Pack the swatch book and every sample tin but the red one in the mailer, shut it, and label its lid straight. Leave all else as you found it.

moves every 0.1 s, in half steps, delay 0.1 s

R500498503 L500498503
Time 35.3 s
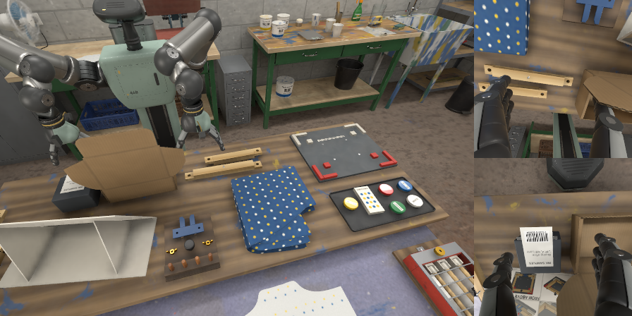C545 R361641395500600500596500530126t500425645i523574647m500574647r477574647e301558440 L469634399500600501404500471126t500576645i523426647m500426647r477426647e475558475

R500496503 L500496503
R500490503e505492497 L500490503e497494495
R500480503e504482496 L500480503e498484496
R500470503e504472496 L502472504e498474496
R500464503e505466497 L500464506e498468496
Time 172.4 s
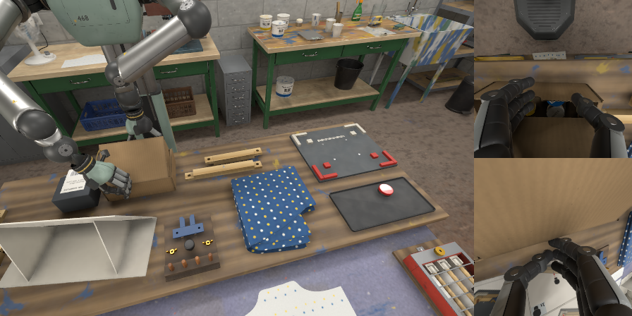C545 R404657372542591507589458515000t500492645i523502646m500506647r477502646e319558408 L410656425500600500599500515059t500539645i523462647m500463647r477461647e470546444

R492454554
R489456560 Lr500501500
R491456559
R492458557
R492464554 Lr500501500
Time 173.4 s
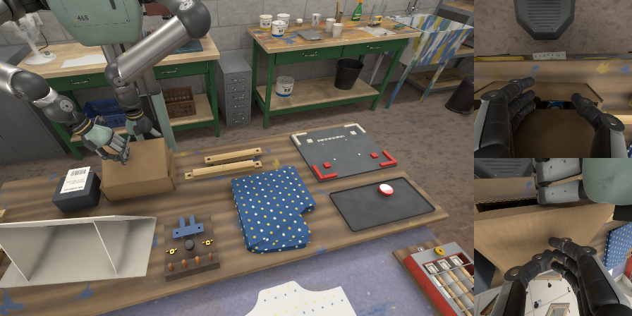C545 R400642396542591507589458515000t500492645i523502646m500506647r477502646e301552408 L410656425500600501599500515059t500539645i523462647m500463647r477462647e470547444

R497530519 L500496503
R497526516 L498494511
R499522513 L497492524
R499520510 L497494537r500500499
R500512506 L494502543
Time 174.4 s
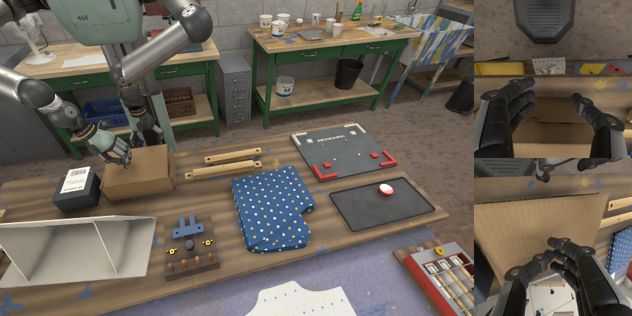C545 R400646394542591507589458515000t500493644i523500645m500506647r477500645e303554408 L408660435500600500599500516059t500539645i523462647m500463647r477462647e470551446

R510508431 L502522494
R510508434t500501500i500503501m500496499r500502501 L501516493
R509508436e556496497 L501512493
R508520446t500500499m500496498 L501506496
R507532458m500496498
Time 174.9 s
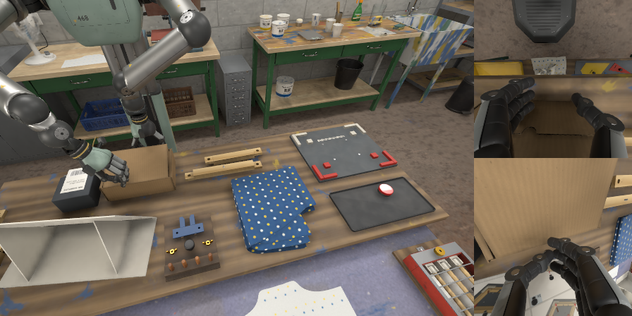C545 R404649376542591508589458515000t500493645i523501645m500507648r477501645e315554407 L409666432500600501599500516059t500539645i523462647m500463647r477462647e469554445

R502542483r500501500
R497544500
R496536510m500497499
R497524513
R499510510
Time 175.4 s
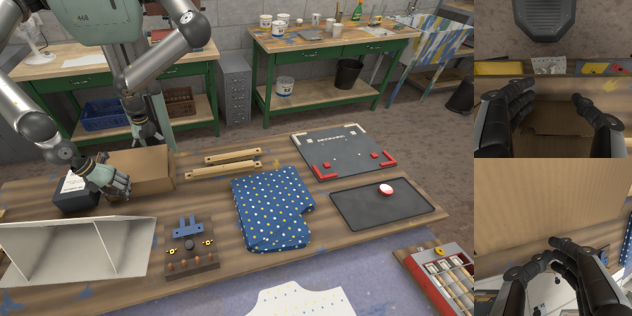C545 R405659370542591508589458515000t500491644i523502646m500506647r477502646e322560409 L409666432500600500599500516059t500539645i523462647m500463647r477462647e469554445

hold
hold
R496498504499500501500 L499498492499498501500
L499498480
R495498503t500503499 L499498477
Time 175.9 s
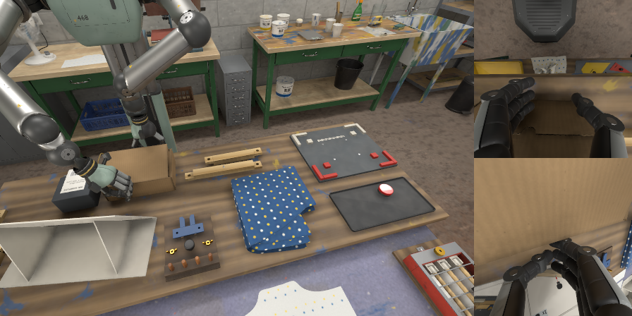C545 R404662372542591507589458515000t500491644i523503646m500506647r477502646e322561409 L409666431500600500599500516059t500539645i523462647m500463647r477462647e469554445

Rm500496499 L500496479
L502496486
hold
R501500508 L501492496
L500486497
